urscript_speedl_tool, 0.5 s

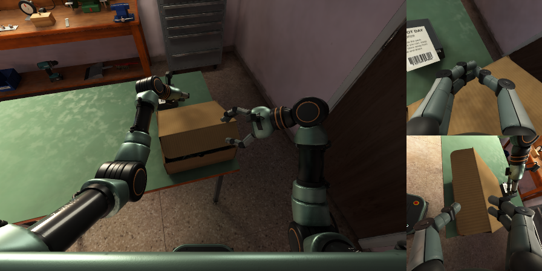R 81 465 355, -75 62 25, -10 -47 88, 50, tips 0 -34 145, 12 33 147, -12 33 147. L -91 572 622, 38 72 59, 93 -27 -27, 0, tips 0 6 145, 12 -4 147, -12 -4 147. Base. Head 0 54. Camera 733, 0 81 58, 100 0 0

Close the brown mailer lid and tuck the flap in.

speedl(in_tool([0.024, 0.004, 0.064, 0.10, 0.02, -0.20]), a=5) # right
rq_move(154) # right
set_thumb([0.000, 0.000, 0.000]) # right
set_index([0.000, 0.000, 0.000]) # right
set_middle([0.000, 0.000, 0.000]) # right
speedl(in_tool([-0.025, 0.011, 0.053, 0.05, -0.05, -0.02]), a=5) # left
rq_move(255) # left
set_thumb([0.000, 0.000, 0.000]) # left
set_index([0.000, 0.000, 0.000]) # left
set_middle([0.000, 0.000, 0.000]) # left
set_base([0.000, 0.000, 0.000])
set_head([0.00, 0.00])
